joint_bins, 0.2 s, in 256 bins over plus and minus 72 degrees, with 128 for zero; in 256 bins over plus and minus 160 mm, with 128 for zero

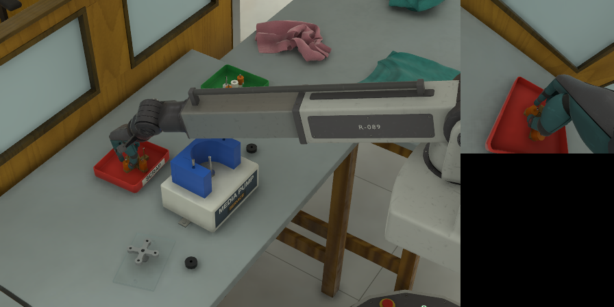R joints -17 76 250 -23 -45 39, 837 208 39, 0 0 -100, 99 -17 0, 8, tips 15 28 122, 15 66 123, 6 36 87, -9 32 79, -18 32 70. Torso joints 697. Base. Camera -203 1195 1337, 43 -60 -67, -82 -57 -2

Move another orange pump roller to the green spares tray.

128 128 128 128 128 128 4 128 129 128 128 128 128 128 128 128 128 128 128 128 128 128 128 128 128 128
